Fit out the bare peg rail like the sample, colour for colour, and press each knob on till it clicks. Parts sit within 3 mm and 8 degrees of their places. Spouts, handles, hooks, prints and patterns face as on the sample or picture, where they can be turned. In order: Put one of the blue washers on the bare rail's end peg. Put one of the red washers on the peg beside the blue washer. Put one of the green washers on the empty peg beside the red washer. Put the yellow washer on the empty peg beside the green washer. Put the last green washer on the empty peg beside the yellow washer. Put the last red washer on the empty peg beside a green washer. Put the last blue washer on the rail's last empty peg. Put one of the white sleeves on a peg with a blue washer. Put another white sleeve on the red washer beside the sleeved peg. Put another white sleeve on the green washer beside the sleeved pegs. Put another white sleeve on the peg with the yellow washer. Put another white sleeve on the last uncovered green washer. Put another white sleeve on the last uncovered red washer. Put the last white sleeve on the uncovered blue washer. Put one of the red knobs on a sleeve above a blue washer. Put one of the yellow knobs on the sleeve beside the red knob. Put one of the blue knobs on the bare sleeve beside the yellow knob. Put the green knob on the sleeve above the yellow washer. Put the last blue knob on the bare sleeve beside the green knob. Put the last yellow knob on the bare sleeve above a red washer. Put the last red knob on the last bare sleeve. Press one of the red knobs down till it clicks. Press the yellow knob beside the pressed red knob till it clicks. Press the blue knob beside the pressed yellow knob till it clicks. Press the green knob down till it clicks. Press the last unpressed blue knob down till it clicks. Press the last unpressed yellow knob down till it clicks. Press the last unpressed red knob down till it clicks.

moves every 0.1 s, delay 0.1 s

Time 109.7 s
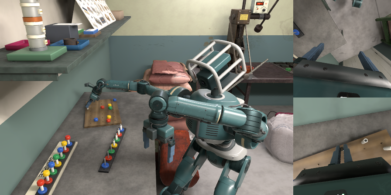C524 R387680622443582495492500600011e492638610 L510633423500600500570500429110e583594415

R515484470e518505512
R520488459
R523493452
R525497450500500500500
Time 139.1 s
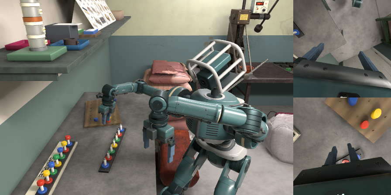C524 R436672551485599507547500588034e487635606 L510633423500600500570500429110e583594415

R493504546495510492500
R494505540495508493500
R497508526497505496500
R498511512499502498500
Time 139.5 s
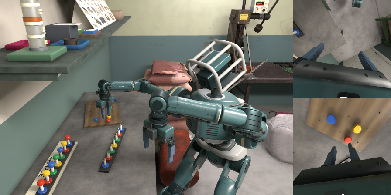C524 R433673571498600501559500581037e494636611 L510633423500600500570500429110e583594415

R499507503
hold
R500500500
hold
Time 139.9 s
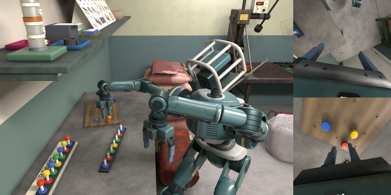C524 R433676574500600500560500580037e495636612 L510633423500600500570500429110e583594415

R501501500
R503503500
R506507501
R507513501
R505517501
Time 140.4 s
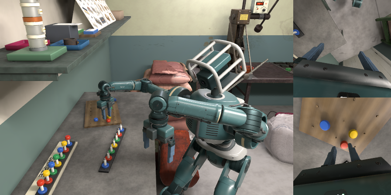C524 R434678574500600500560500580037e496636613 L510633423500600500570500429110e583594415

R503516501
R501511500
R500506500
R500502500
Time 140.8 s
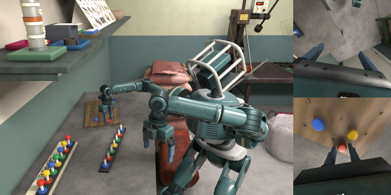C524 R435684574500600500560500580037e498636614 L510633423500600500570500429110e583594415

hold
R500499500500500500485
hold
R500500500
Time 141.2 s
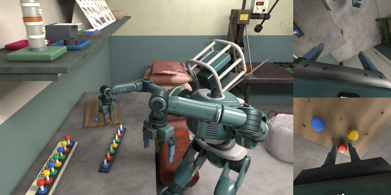C524 R435685574500600500560500580034e498636614 L510633423500600500570500429110e583594415

hold
R500499500
R500495500
R502490499
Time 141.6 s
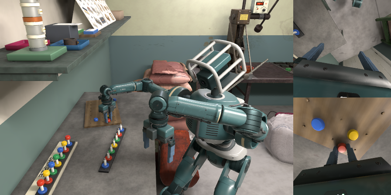C524 R435684574500600500560500580027e498636614 L510633423500600500570500429110e583594415

R507483492
R514479485
R523480476e500502501
R529484470e499503500
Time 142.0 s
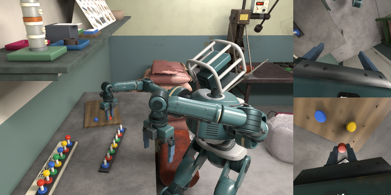C524 R440677570500600500560500580027e498635614 L510633423500600500570500429110e583594415

R531486466500501500500e498502498
R531487466e495501496
R529489470
R524493475
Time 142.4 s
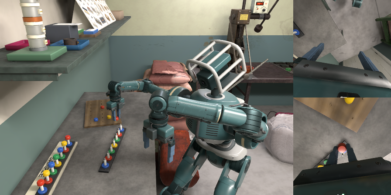C524 R453671556500600500561500579027e497636614 L510633423500600500570500429110e583594415

R515500484
R507506492
R502506497
hold
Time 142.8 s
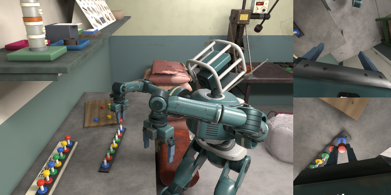C524 R459671550500600500561500579027e495636612 L510633423500600500570500429110e583594415

hold
hold
R501503499
R502505498
R501507498500499501500
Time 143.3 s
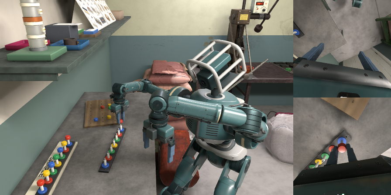C524 R459672550500600500561500579027e495636612 L510633423500600500570500429110e583594415

R500507500
R500507500
R500506500
R500504500
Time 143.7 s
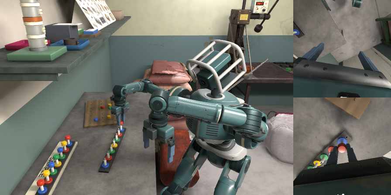C524 R460675549499600500560500580027e496636613 L510633423500600500570500429110e583594415

hold
hold
hold
R500500500500501500510
R500499500
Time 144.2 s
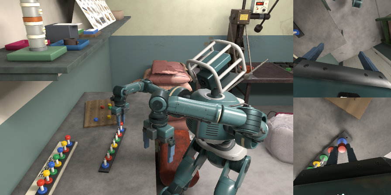C524 R460676549499600500561500580027e496636613 L510633423500600500570500429110e583594415

R500494500
R500487501
R497478505
R493472511
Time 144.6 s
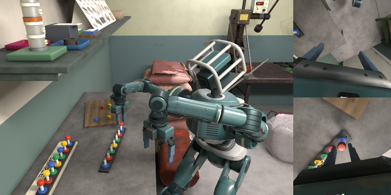C524 R459672550499600500561500579037e496636613 L510633423500600500570500429110e583594415

R485482523499500499500
R477497535
R473507542
R472510542
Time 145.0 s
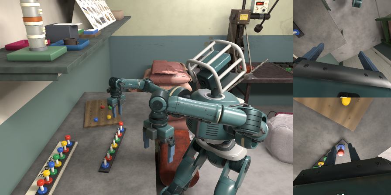C524 R453666559500600499561501579037e498636614 L510633423500600500570500429110e583594415

R472511542
R473512542501500500500
R475512538
R479511532
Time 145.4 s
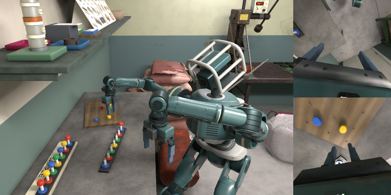C524 R440671579501600499561500579037e502635617 L510633423500600500570500429110e583594415

R487512520
R494512509
R498507502
Re500505501
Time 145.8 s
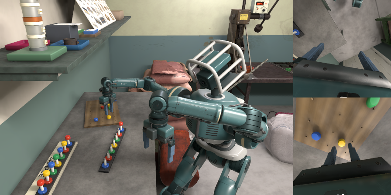C524 R435676586500600500561500579037e502634617 L510633423500600500570500429110e583594415

hold
hold
R499504500
R498509499
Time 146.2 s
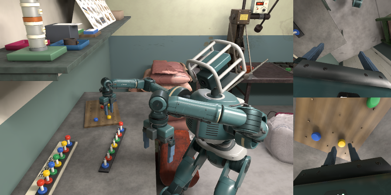C524 R435676586500600500561500579037e502635617 L510633423500600500570500429110e583594415

R499515499
R500518500
R500515500
R500509500
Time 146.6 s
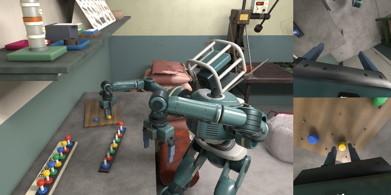C524 R434683586500600500561500579037e502635617 L510633423500600500570500429110e583594415

R500505500
hold
R500500500
R500499500500499500485
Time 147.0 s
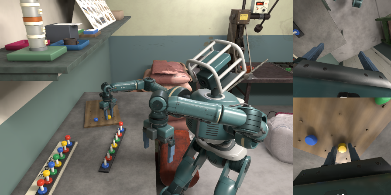C524 R434684586500600500561500579037e502635617 L510633423500600500570500429110e583594415

hold
R500500500500500500500
hold
R500499500
R500495499
